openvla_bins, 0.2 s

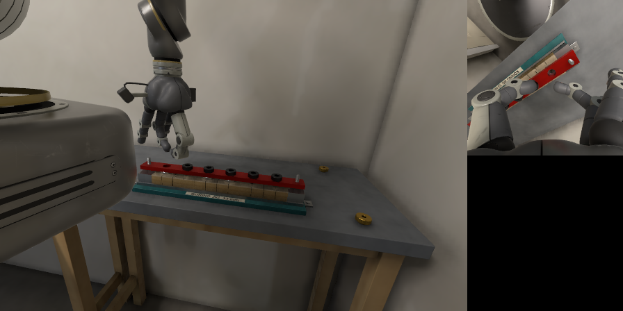R -151 -7 512, -7 93 36, -65 -31 69, 30, tips 0 -28 158, 30 118 163, 0 25 160, -30 120 161. Base. Camera 268, 5 -94 -33

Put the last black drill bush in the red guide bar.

89 130 129 128 128 128 50 128 128 128 128 129 127 128 128 128 128 129 127 128 128 128
